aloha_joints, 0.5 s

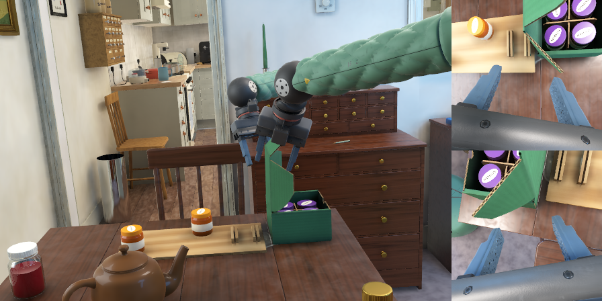R joints 74 31 -82 93 100 -75 -57, 779 14 170, -20 42 -89, 91 42 -1, 64. L joints 101 62 -111 113 97 -50 -58, 752 274 233, 23 -42 -88, -93 17 -32, 64. Torso joints 700. Base. Camera 802 1382 519, 5 -97 -23, -100 -4 -7
[1.758, 1.089, -1.933, 1.968, 1.700, -0.867, -1.013, 0.58, 1.296, 0.548, -1.426, 1.622, 1.740, -1.309, -0.996, 0.58, 0.700, 0.000, 0.000, 0.000]

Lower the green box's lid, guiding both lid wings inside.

[1.657, 0.952, -1.917, 1.726, 2.044, -1.111, -1.325, 0.58, 1.300, 0.549, -1.425, 1.627, 1.742, -1.312, -0.991, 0.58, 0.698, 0.000, 0.000, 0.001]
